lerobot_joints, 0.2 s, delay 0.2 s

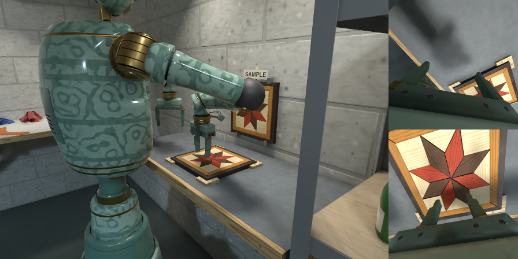R joints 71 35 -96 118 -147 99 56, 342 -117 924, 1 0 -100, -1 -100 0, 60. L joints 79 41 -92 125 106 -105 -17, 342 139 992, 0 0 -100, 70 -71 0, 110. Torso joints 413. Base. Camera -226 -869 1275, 55 79 -26, 81 -58 -2
{"right_j1.pos": 70.7, "right_j2.pos": 35.3, "right_j3.pos": -96.1, "right_j4.pos": 118.0, "right_j5.pos": -146.8, "right_j6.pos": 98.8, "right_j7.pos": 55.8, "right_grip.pos": 54, "left_j1.pos": 78.6, "left_j2.pos": 40.7, "left_j3.pos": -92.4, "left_j4.pos": 125.5, "left_j5.pos": 106.2, "left_j6.pos": -104.7, "left_j7.pos": -16.8, "left_grip.pos": 100, "t1.pos": 413.1, "forward.pos": 0.0, "left.pos": 0.0, "turn_left.pos": 0.0}

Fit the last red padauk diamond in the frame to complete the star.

{"right_j1.pos": 76.5, "right_j2.pos": 49.9, "right_j3.pos": -93.9, "right_j4.pos": 125.3, "right_j5.pos": -140.1, "right_j6.pos": 100.0, "right_j7.pos": 46.7, "right_grip.pos": 100, "left_j1.pos": 78.6, "left_j2.pos": 40.7, "left_j3.pos": -92.4, "left_j4.pos": 125.5, "left_j5.pos": 106.2, "left_j6.pos": -104.7, "left_j7.pos": -16.8, "left_grip.pos": 100, "t1.pos": 413.1, "forward.pos": 0.1, "left.pos": 0.1, "turn_left.pos": 0.0}
